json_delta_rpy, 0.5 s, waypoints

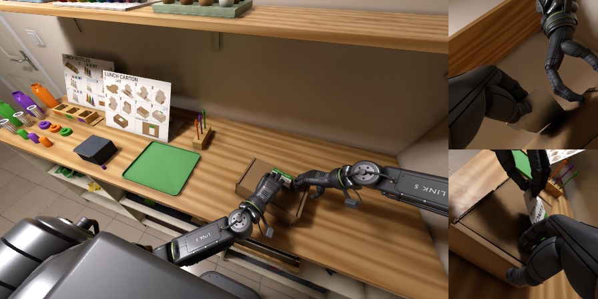R 490 -142 95, -4 2 -100, 27 96 1, 39, tips 13 13 104, 18 66 105, 3 65 105, -11 66 102, -23 68 92. L 471 -42 136, 82 -26 -50, -45 25 -86, 0, tips 13 -38 103, 18 -44 104, 3 -44 104, -10 -38 99, -22 -41 91. Base. Head 21 48. Camera 125 27 635, 62 24 -74, 36 -93 0

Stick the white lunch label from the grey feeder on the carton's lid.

{"right": {"position": {"x": -0.2, "y": -0.2, "z": 1.2}, "rotation": {"roll": -0.4, "pitch": 0.5, "yaw": 0.0}, "grip": 0.52, "thumb": {"thumb_x": 0.0, "thumb_y": -0.5, "thumb_z": 0.5}, "middle": {"middle_x": 0.0, "middle_y": 4.6, "middle_z": 2.1}, "ring": {"ring_x": 0.0, "ring_y": 0.1, "ring_z": 0.0}, "little": {"little_x": 0.0, "little_y": 0.3, "little_z": 0.0}}, "left": {"position": {"x": -11.1, "y": -2.4, "z": -2.5}, "rotation": {"roll": 0.1, "pitch": 0.1, "yaw": -0.7}, "thumb": {"thumb_x": 3.3, "thumb_y": -31.9, "thumb_z": -20.9}, "index": {"index_x": -2.2, "index_y": 26.0, "index_z": -17.0}, "middle": {"middle_x": 1.5, "middle_y": 10.5, "middle_z": -6.2}, "ring": {"ring_x": 0.0, "ring_y": -0.1, "ring_z": 0.1}, "little": {"little_x": -0.1, "little_y": 0.1, "little_z": 0.0}}, "base": {"forward": 0.0, "left": -0.1, "turn_left": 0.0}, "head": {"pan": -0.1, "tilt": 0.0}}
